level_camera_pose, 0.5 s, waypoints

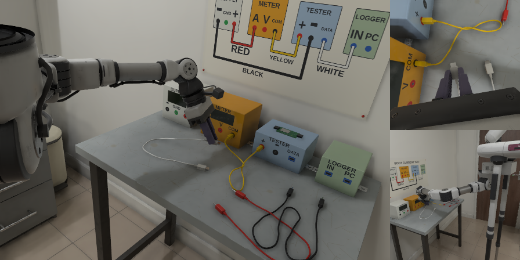R 91 440 809, 46 87 -17, -33 -1 -94, 15. Base. Camera 500, 4 46 89, 100 -9 0
R523610452546587483467499406015 B500500500

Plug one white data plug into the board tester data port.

R544605440548587510521500402000
